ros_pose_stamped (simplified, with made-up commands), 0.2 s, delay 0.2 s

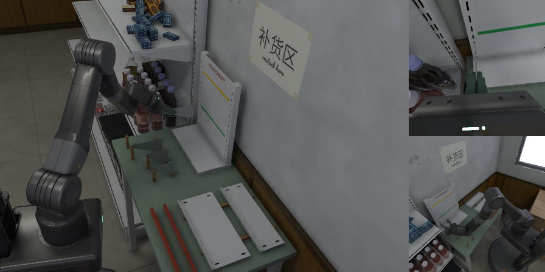R 486 536 950, 75 18 -63, 20 -98 -4, 2. Base. Camera 305 -817 1884, 19 76 -62, 98 -20 6
pose: {position: {x: 0.4860, y: 0.5362, z: 0.9505}, orientation: {x: -0.900, y: -0.083, z: -0.424, w: 0.063}}
gripper: {position: 0.0022}
base: {forward: 0.0000, left: 0.0000, turn_left: 0.000}

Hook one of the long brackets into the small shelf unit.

pose: {position: {x: 0.5119, y: 0.5421, z: 0.9473}, orientation: {x: -0.902, y: -0.103, z: -0.417, w: 0.044}}
gripper: {position: 0.0000}
base: {forward: 0.0000, left: 0.0001, turn_left: 0.000}
